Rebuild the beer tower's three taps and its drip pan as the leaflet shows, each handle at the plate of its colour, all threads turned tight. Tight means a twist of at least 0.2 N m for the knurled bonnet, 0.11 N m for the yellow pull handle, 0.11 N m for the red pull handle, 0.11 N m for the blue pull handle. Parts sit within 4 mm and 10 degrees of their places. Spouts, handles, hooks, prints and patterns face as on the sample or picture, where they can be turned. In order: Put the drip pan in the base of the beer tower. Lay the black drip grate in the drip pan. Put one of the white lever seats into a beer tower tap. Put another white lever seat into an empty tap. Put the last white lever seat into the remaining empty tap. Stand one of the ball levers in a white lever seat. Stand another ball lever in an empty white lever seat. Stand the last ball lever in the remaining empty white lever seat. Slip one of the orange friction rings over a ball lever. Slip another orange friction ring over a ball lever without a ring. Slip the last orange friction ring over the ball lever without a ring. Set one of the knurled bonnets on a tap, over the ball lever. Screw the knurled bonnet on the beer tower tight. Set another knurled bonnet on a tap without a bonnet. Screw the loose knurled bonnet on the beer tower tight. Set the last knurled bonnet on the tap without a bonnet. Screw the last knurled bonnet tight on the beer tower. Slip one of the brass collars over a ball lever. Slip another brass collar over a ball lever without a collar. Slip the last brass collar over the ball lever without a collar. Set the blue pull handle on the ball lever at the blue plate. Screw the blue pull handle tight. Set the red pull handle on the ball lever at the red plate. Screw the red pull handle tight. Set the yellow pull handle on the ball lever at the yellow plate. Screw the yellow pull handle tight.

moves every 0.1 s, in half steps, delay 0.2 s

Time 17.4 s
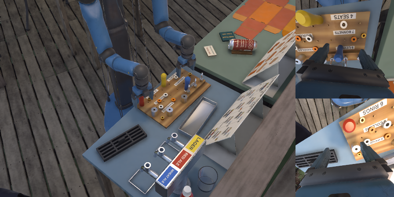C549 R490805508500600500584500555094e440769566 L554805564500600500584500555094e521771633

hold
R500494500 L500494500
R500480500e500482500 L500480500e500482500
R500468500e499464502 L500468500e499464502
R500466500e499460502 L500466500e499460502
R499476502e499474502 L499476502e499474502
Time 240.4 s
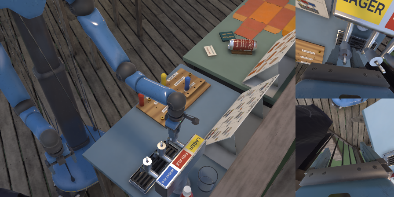C549 R400798409500600500584500554094e351761468 L528778436500600500444500417037e474733494

L499500502500492500500
L499500502500450500500
L499500502500406500500
L500498500500386500500
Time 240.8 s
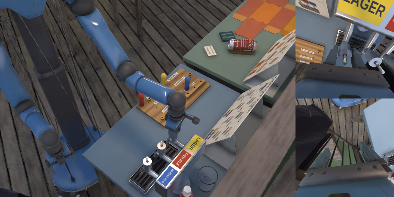C549 R400798409500600500584500554094e351761468 L528777436500600500446500416043e474733494

L500498500500382500500
L500500500500382500500
L497500501500382500500
L497500501500380500500
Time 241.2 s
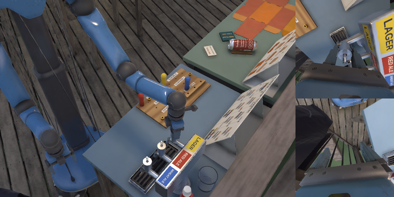C549 R400798409500600500584500554094e351761468 L528777436500600500522500402043e474733494

L500500500502382501500
L500498500502382501500
L500498500500382500500
L500500500500382500500
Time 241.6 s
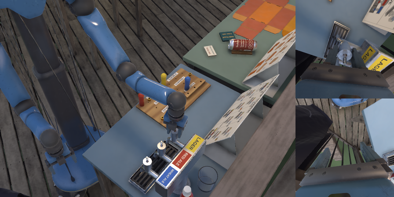C549 R400798409500600500584500554094e351761468 L528777436500600500594500467043e474733494

L500500500500380500500
L500498500500382500500
L499500502500382500500
L499500502500382500500
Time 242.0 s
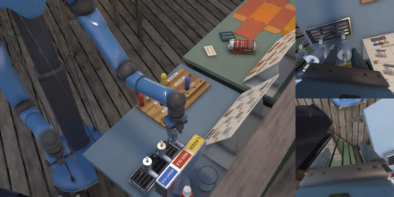C549 R400798409500600500584500554094e351761468 L528777436500600500584500554043e474733494

L500500500502382501500
L500498500502382501500
L500498500500382500500
L500500500501380498500
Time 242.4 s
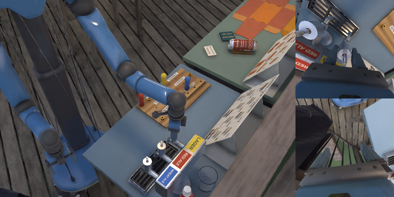C549 R400798409500600500584500554094e351761468 L528777436500600500511500599043e474733494

L499500502501380498500
L497498501500382500500
L500498500500382500500
L500498500500382500500
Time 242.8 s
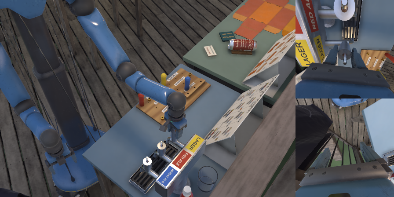C549 R400798409500600500584500554094e351761468 L528777436500600500437500578043e474733493

L500500500500382500500
L500500500500380500500
L500500500501390498460
L499500502501432498460
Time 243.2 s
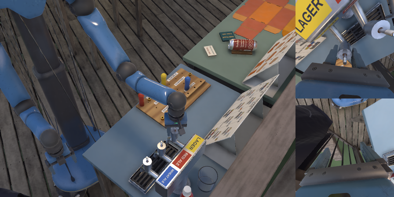C549 R400798409500600500584500554094e351761468 L528777436500600500400500499043e474733494

L499500502500476500460
L500498500
L500498500500500500460
hold
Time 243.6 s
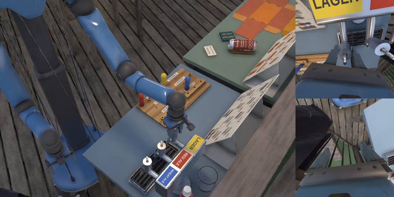C549 R400798409500600500584500554094e351761468 L528777436500600500414500448038e474733494

L500498500500510500500
L500498500500550500500
L500498500500594500500
L500498500500614500500
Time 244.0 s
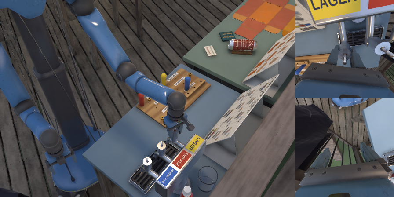C549 R400798409500600500584500554094e351761468 L528777436500600500413500451037e474733494

L500498500500618500500
L500498500499618502500
L498498499499620502500
L498498499499620502500
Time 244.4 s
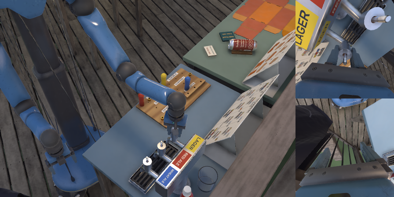C549 R400798409500600500584500554094e351761468 L528778436500600500407500538037e474733494

L498498499499618502500
L497498501499618502500
L497498501499618502500
L497498501499618502500
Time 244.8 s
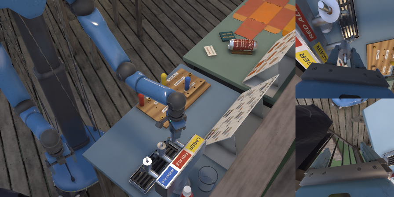C549 R401798409500600500584500554094e351761468 L528778436501600500472500596037e474733494

L497498501499620502500
L497498501501620503500
L497498503502618501500
L497498503500618500500
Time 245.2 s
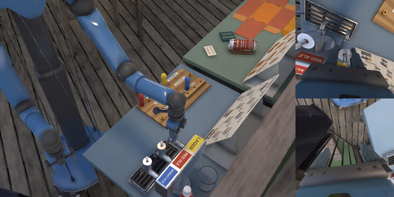C549 R400798409500600500584500554094e351761468 L528778436501600500558500581037e474733494

L498498504500618500500
L498498504500618500500
L498498504500618500500
L498498504500620500500
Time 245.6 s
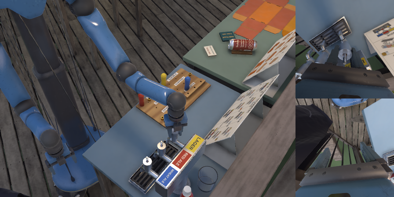C549 R401798409500600500584500554094e351761468 L528778436500600500599500516037e474733494

L499498502500620500500
L501498503500618500500
L501498503500618500500
L501498503500618500500
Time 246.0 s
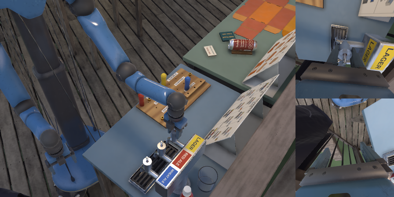C549 R400798409500600500584500554094e351761468 L528778436500600500566500425037e474733494

L501498503500618500500
L501498503500618500500
L501498503500610500500
L502498501500570500500
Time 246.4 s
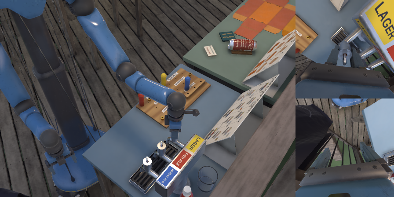C549 R400798409500600500584500554094e351761468 L528778436500600500494500400037e474733494

hold
hold
hold
L502498501500500500510
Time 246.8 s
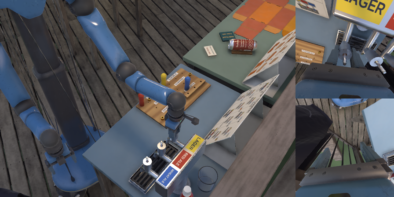C549 R400798409500600500584500554094e351761468 L528778436500600500444500417037e474733494

L502498501500500500506
hold
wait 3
L498498499500472500500
L498498499500424500500
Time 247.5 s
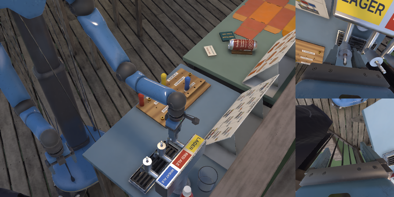C549 R400798409500600500584500554094e351761468 L528778436500600500444500417043e474733494

L497500501500394500500
L499500502500384500500
L500500500502382501500
L500498500502382501500
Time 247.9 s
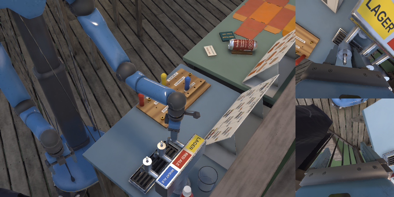C549 R400798409500600500584500554094e351761468 L528778436500600500488500401043e474733494

L500498500500382500500
L500500500500382500500
L499500502500382500500
L499500502501380498500
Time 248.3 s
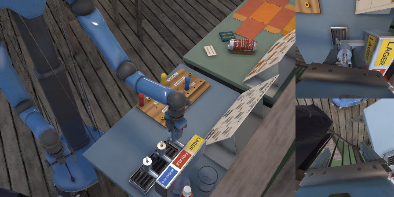C549 R400798409500600500584500554094e351761468 L528778436500600500571500429043e474733494

L499500502500380500500
L498498499500382500500
L500498500500382500500
L500500500500382500500
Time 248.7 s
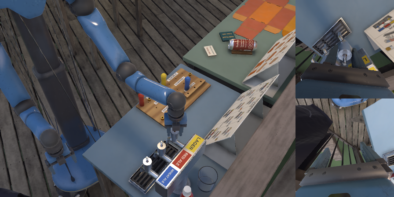C549 R400798409500600500584500554094e351761468 L528778436500600500599500512043e474733494

L500500500500382500500
L500500500500382500500
L500498500500382500500
L499498502500382500500
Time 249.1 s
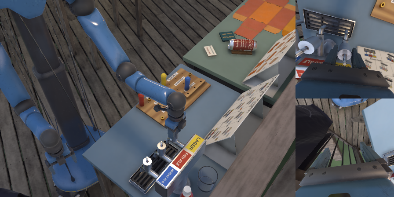C549 R400798409500600500584500554094e351761468 L528778436500600500562500578043e474733494

L499498502500382500500
L500500500500380500500
L500500500500380500500
L500500500500382500500
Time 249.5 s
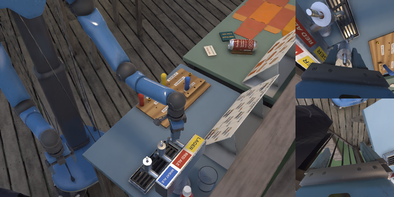C549 R400798409500600500584500554094e351761468 L528778436500600500477500597043e474733494

L500500500500382500500
L500498500500382500500
L499498502500382500500
L499500502500382500500
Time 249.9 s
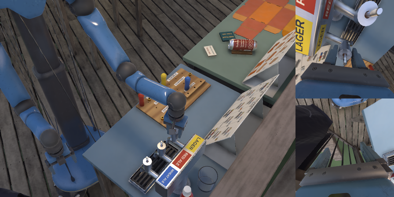C549 R400798409500600500584500554094e351761468 L528778436500600500405500532043e474733494

L500500500500408500460
L500500500500456500460
L498498499500488500460
L500500500501500498463
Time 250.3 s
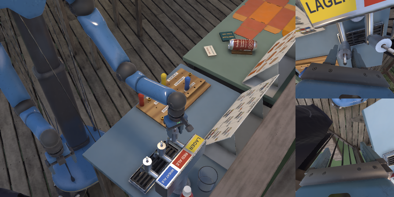C549 R400798409500600500584500554094e351761468 L528778436500600500412500453043e474733494

hold
hold
L500500500500526500500
L500500500500574500500
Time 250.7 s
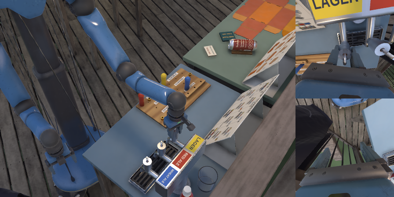C549 R400798409500600500584500554094e351761468 L528778436500600500414500448037e474733494

L500500500500608500500
L500500500500618500500
L500500500500618500500
L500500500500618500500
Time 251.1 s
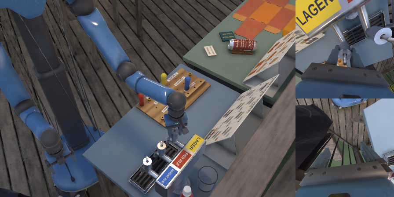C549 R400798409500600500584500554094e351761468 L528778436500600500400500494037e474733494

L499500502500618500500
L499500502500618500500
L499500502500620500500
L497500501499620502500
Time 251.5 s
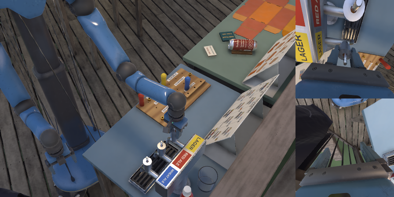C549 R400798409500600500584500554094e351761468 L528778436500600500433500574037e474733494

L497500501499618502500
L497500501499618502500
L497500501499618502500
L499500502499618502500
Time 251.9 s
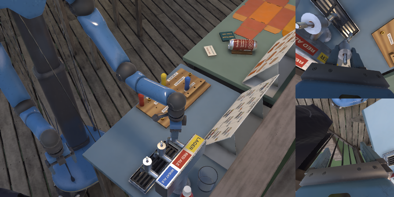C549 R400798409500600500584500554094e351761468 L528778436500600500517500599037e474733494

L499500502499620502500
L499498502499618502500
L499498502499618502500
L499498502501618503500
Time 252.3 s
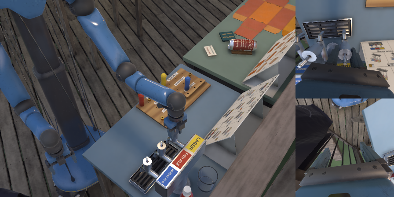C549 R400798409500600500584500554094e351761468 L528778436501600500588499548037e474733494

L499498502501618503500
L499498502501620503500
L499498502502620501500
L499498502502618501500
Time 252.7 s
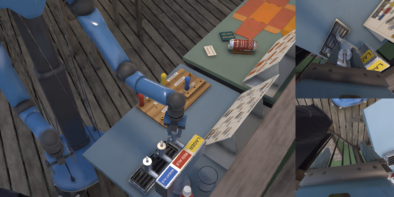C549 R400798409500600500584500554094e351761468 L528778436501600500592499462037e474733494

L499498502502618501500
L499498502502618501500
L501498503502618501500
L501498503500618500500
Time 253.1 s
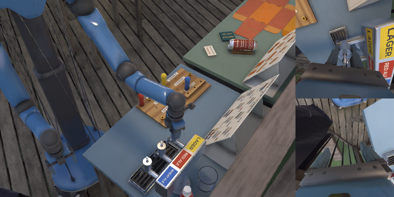C549 R400798409500600500584500554094e351761468 L528778436500600500527499404037e474733494

L499498502500592500500
L499498502502544501500
hold
hold
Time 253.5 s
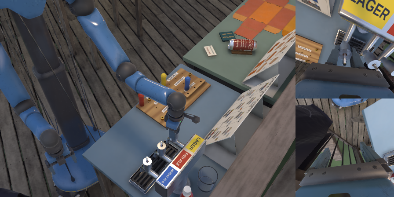C549 R400798409500600500584500554094e351761468 L528778436500600500448500414037e474733494

L500498500500500500510
L500498500500500500507
hold
L499500502
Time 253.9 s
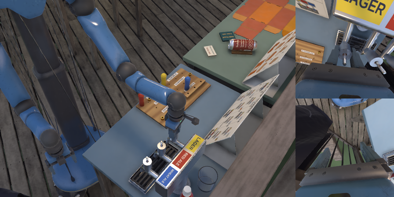C549 R400798409500600500584500554094e351761468 L528778436500600500444500417038e474733494

L499500502500492500500
L500500500500454500500
L500500500500412500500
L500500500500392500500
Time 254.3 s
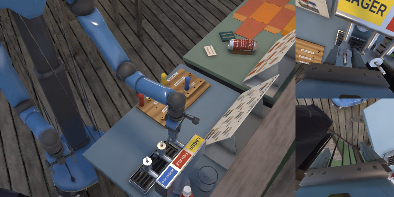C549 R400798409500600500584500554094e351761468 L528778436500600500450500413044e474733494

L499498502502388501500
L499498502502388501500
L500500500500388500500
L500500500500388500500
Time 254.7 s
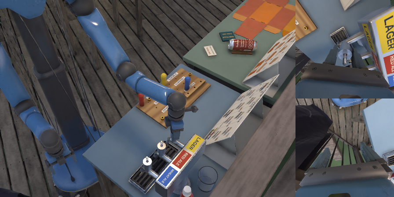C549 R400798409500600500584500554094e351761468 L528778436500600500528500404044e474733494

L500500500500388500500
L500498500500388500500
L497500501500388500500
L497500501502388501500
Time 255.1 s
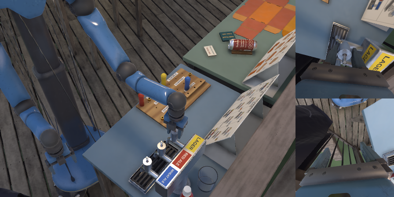C549 R400798409500600500584500554094e351761468 L528778436500600500586500448044e474733494

L500500500502388501500
L500498500501390498500
L500498500501388498500
L500500500500388500500
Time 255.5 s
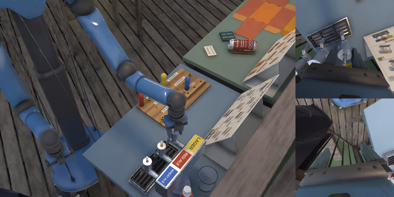C549 R400798409500600500584500554094e351761468 L528778436500600500595500530044e474733494

L500500500500388500500
L499500502500388500500
L499498502500390500500
L500498500500388500500
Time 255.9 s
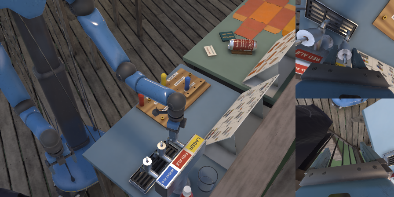C549 R400798409500600500584500554094e351761468 L528778436500600500530500595044e474733494

L500498500500396500460
L500500500500436500460
L500500500500478500460
hold
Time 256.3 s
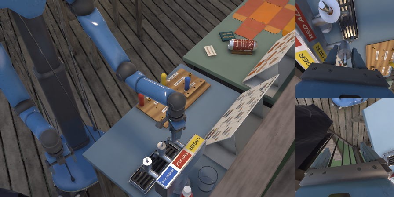C549 R400798409500600500584500554094e351761468 L528778436500600500455500589044e474733494

L499498502500500500460
hold
L499500502500508500500
L499500502500546500500
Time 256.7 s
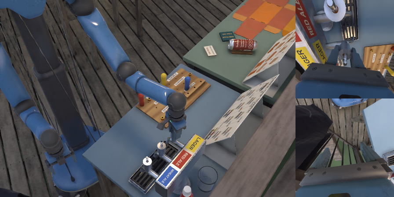C549 R400798409500600500584500554094e351761468 L528778436500600500451500587037e474733494

L499500502500586500500
L499500502500606500500
L499500502500610500500
L499500502500608500500
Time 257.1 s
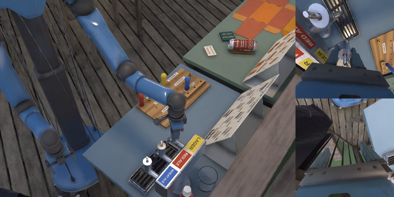C549 R400798409500600500584500554094e351761468 L528778436500600500493500600037e474733493

L499500502499608502500
L499500502499610502500
L499500502499610502500
L499500502499608502500
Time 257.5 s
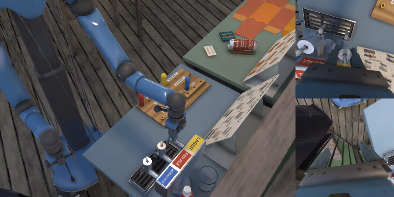C549 R400798409500600500584500554094e351761468 L528778436500600501569499573037e474733493

L499500502499608502500
L499500502499608502500
L499500502499610502500
L499500502499610502500
